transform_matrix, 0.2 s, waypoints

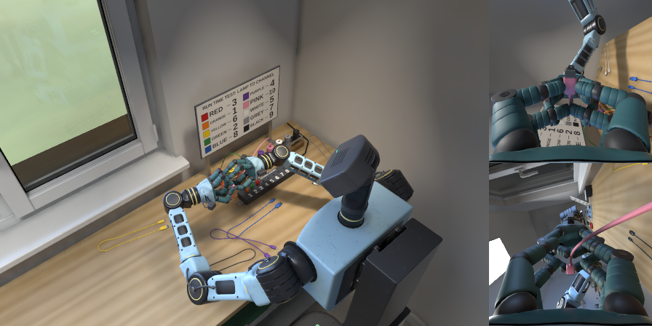R 510 56 253, 8 100 3, -18 4 -98, 31, tips 18 -23 131, 19 24 131, -19 24 131, -19 -23 131. L 488 54 256, -26 -96 2, -17 3 -98, 10, tips 19 13 108, 19 -14 109, -19 -6 109, -19 6 109. Base. Camera -286 624 1294, 56 -44 -70, -64 -77 -2
right matrix: 0.981 -0.178 0.082 0.510 -0.075 0.045 0.996 0.056 -0.181 -0.983 0.031 0.253; gripper: 0.031; thumb: 0.018 -0.023 0.131; index: 0.019 0.024 0.131; middle: -0.019 0.024 0.131; ring: -0.019 -0.023 0.131
left matrix: -0.949 -0.172 -0.263 0.488 0.262 0.026 -0.965 0.054 0.172 -0.985 0.021 0.256; gripper: 0.010; thumb: 0.019 0.013 0.108; index: 0.019 -0.014 0.109; middle: -0.019 -0.006 0.109; ring: -0.019 0.006 0.109
base: 0.000 0.000 0.000

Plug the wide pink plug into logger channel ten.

right matrix: 0.980 -0.178 0.090 0.510 -0.083 0.046 0.995 0.056 -0.182 -0.983 0.030 0.253; gripper: 0.022; thumb: 0.018 -0.018 0.131; index: 0.019 0.019 0.131; middle: -0.019 0.019 0.131; ring: -0.019 -0.018 0.131
left gripper: 0.000; thumb: 0.019 0.011 0.108; index: 0.019 -0.010 0.107; middle: -0.019 -0.003 0.106; ring: -0.019 0.002 0.106
